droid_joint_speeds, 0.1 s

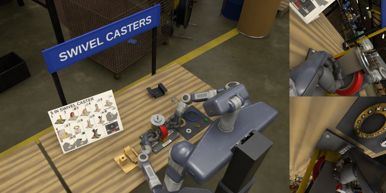R joints 48 72 -112 81 136 -55 104, 448 -42 78, 0 100 -1, -27 -1 -96, 5, tips 13 31 124, 16 60 126, 6 44 67, -10 41 59, -21 40 54. L joints 94 24 -114 90 108 -36 11, 449 31 76, 0 -100 0, -96 0 27, 7, tips 18 -31 107, 19 -61 108, 6 -45 63, -10 -43 56, -22 -42 51. Torso joints 572. Base. Camera -301 733 1472, 54 -44 -72, -63 -77 -1

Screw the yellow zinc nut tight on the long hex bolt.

[-0.45, -0.38, 0.53, -0.96, 0.08, -1.37, 1.02, 1.00, -0.005, -0.048, 0.014, -0.010, 0.038, 0.012, 0.000, 0.000, 0.000, 0.000, 0.000, 0.000, 0.000, 0.000, 0.000, 0.01, 0.00, -0.01, 0.00, 0.01, 0.00, -0.01, 1.00, 0.000, 0.000, 0.000, 0.000, 0.000, 0.000, 0.000, 0.000, 0.000, 0.000, 0.000, 0.000, 0.000, 0.000, 0.000, 0.002, 0.000, 0.000, 0.00]
